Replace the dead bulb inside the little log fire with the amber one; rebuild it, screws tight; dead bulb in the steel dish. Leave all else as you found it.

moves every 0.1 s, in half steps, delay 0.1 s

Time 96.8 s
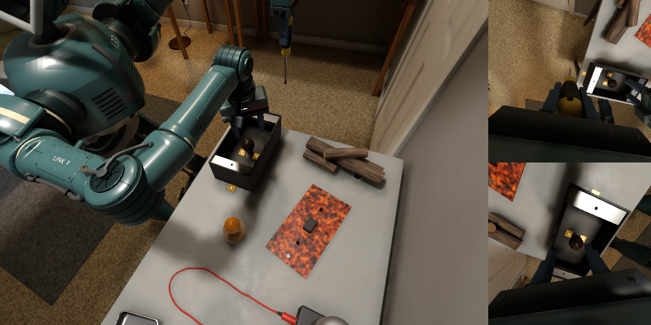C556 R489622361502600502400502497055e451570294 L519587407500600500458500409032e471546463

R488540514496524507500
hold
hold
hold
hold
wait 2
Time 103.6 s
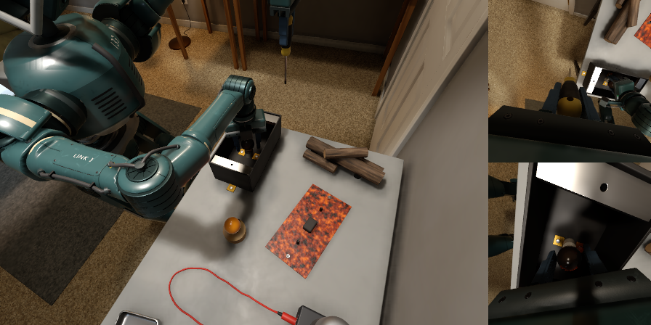C556 R488644363500600499598500479050e454580298 L519587407500600500458500409032e471546463

R500500500501620498500
R500500500500618500500
R500500500500618500500
R500500500500618500500
R500500500500620500500
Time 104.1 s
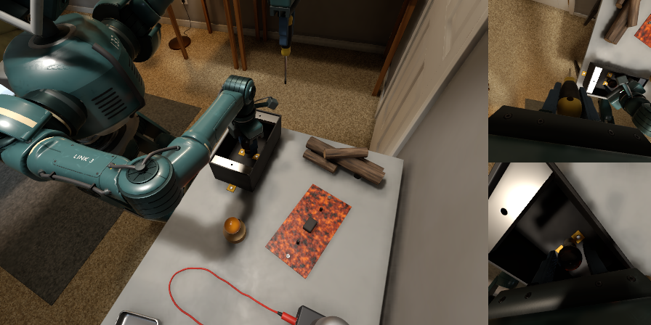C556 R488644363500600500538500408050e453581297 L519587407500600500458500409032e471546463

R500500500498620499500
R500500500498618499500e500494500
R500500500500616500500
R500500500501618498500
R499500502500620500500
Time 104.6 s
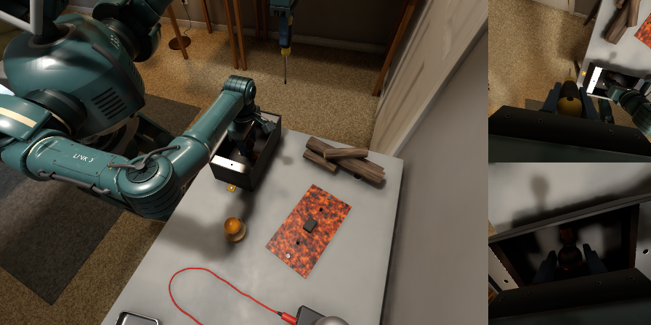C556 R488644363500600500429500429050e453581297 L519587407500600500458500409032e471546463

R499500502500618500500
R500500500498618499500
R500500500498612499500
R500500500500570500500
R500500500500526500500
